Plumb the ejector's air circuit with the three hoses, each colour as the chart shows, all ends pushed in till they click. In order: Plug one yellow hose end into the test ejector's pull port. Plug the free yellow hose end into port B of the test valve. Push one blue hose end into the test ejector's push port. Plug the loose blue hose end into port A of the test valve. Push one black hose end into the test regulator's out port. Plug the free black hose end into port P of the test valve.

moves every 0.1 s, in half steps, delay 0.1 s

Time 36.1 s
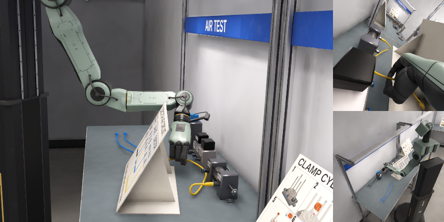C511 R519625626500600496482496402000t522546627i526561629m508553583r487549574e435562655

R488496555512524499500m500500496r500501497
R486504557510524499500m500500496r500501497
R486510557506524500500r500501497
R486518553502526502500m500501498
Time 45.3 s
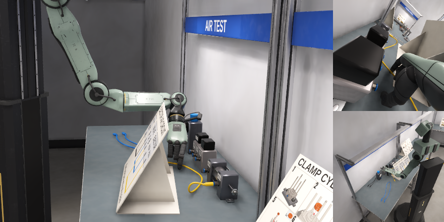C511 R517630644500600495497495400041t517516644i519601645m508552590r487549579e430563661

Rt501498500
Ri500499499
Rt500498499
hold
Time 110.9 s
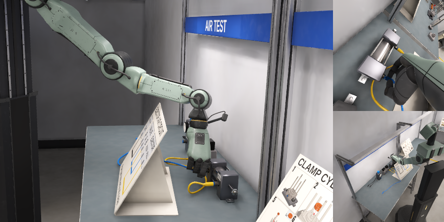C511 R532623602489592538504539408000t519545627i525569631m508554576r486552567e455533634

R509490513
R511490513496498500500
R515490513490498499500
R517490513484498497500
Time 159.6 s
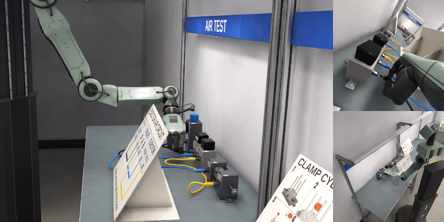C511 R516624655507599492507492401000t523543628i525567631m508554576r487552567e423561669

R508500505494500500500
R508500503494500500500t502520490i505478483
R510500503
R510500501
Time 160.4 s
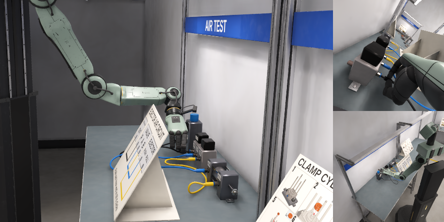C511 R519624655507599487507487401000t522543628i525567631m508554576r487552567e426559671

hold
hold
R498500500
R488498499
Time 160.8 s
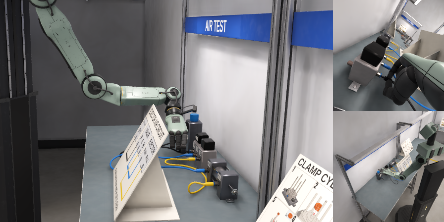C511 R519624655507599488507487401000t522543628i525567631m508554576r487552567e426559671

R486500497
hold
hold
R500500500
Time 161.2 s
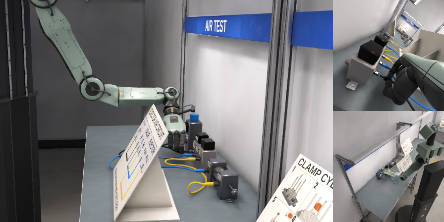C511 R517624655507599488507487401000t522543628i525567630m508554576r487552567e424560670

hold
hold
hold
hold
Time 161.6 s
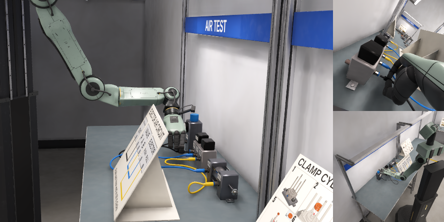C511 R517624655507599488507487401000t522543628i525567631m508554576r487552567e424560670

hold
hold
R504502496500500498500
R506502494
R508502497
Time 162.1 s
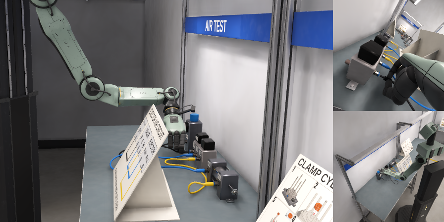C511 R517624655508599488507487401000t522543628i525567631m508554576r487552567e424560670

R510500501
R510500503
R510500503
hold
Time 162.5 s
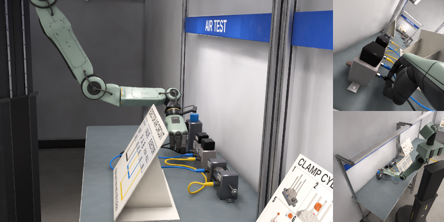C511 R519625655508599487507487401000t522543628i525567631m508554576r487552567e426559671

hold
hold
hold
hold
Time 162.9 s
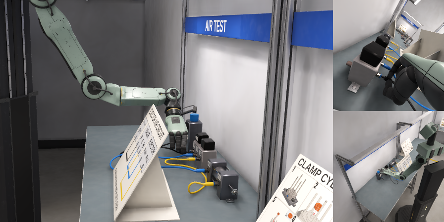C511 R519625655508599488507487401000t522543628i525567631m508554576r487552567e426559671

R498498500
R488498499
R486500497
hold
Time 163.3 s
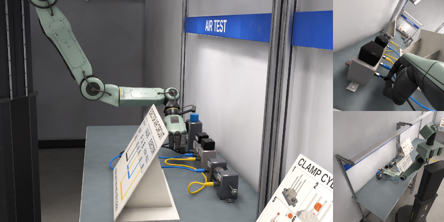C511 R518625655508599488507487401000t522543628i525567630m508554576r487552567e424560670

hold
hold
hold
hold
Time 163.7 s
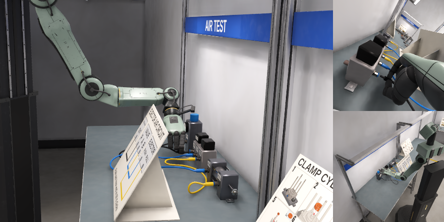C511 R517624654508599488507487401000t522543628i525566630m508554576r487552567e424560670

R504496506
R505492510
R507494509
R510500505
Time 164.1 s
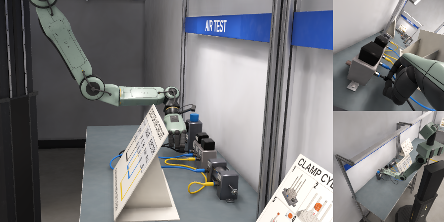C511 R518623656508599488507487401000t522543628i525566630m508554576r487552567e424560670

R510500501
R510500501
R512500503
R510498503
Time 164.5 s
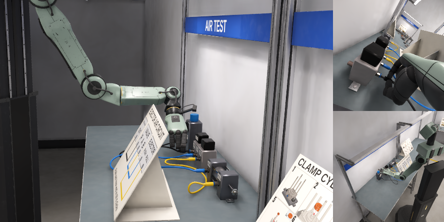C511 R519624656508599487507487401000t521543628i525567630m508554576r487552567e426559671

R510498503
hold
hold
hold
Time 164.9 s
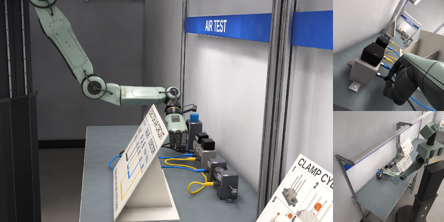C511 R519624656508599488507487401000t521543628i525567630m508554576r487552567e426559671

R498498500
R488498499
R488500497498500502500
R494500498
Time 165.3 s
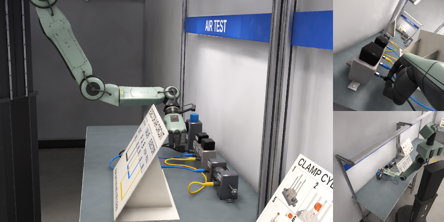C511 R517624656508599488507487401000t522543628i525566630m508554576r487552567e424560671

hold
hold
hold
hold
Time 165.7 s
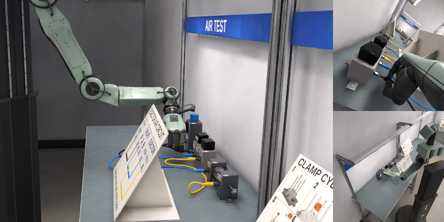C511 R517623656508599487507486401000t522543628i525567630m508554576r487552567e424560671

hold
R502506496502500500500
R507512492502502498500
R511508493
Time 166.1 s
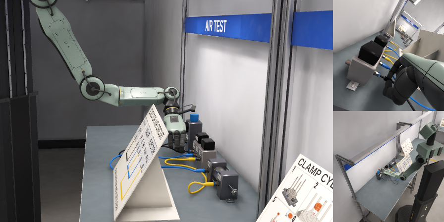C511 R517624655508599488507487401000t522543628i525567630m508554576r487552567e424560670

R510502499
R510500501
R510498503
R510498503
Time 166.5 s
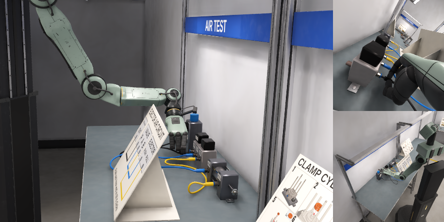C511 R519625655508599488506487401000t522543628i525567631m508554576r487552567e426559671

hold
hold
Rt505520491
hold
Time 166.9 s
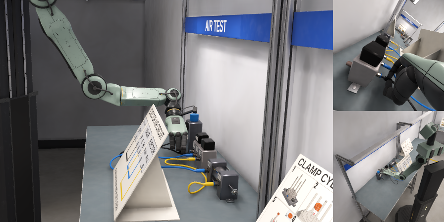C511 R519625655508599488506487401000t521543628i525567630m508554576r487552567e426559671

hold
R498498500
R488498497
R488500497
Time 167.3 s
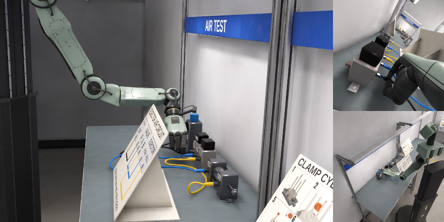C511 R518625655509599488506487401000t523543628i525566630m508554576r487552567e426559670

hold
hold
hold
hold
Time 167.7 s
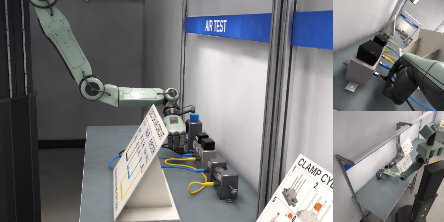C511 R517625654508599488506487401000t524543628i525567630m508554576r487552567e424560670

hold
hold
R502496502500498502500
R504492504500496502500
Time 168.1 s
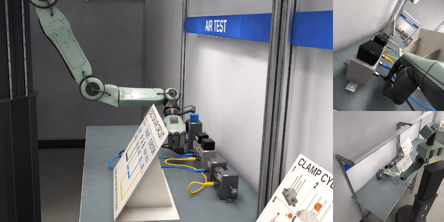C511 R517625654508599488506487401000t524543628i525567630m508554576r487552567e424560670

R508494503
R508500501
R510500501
R510500503
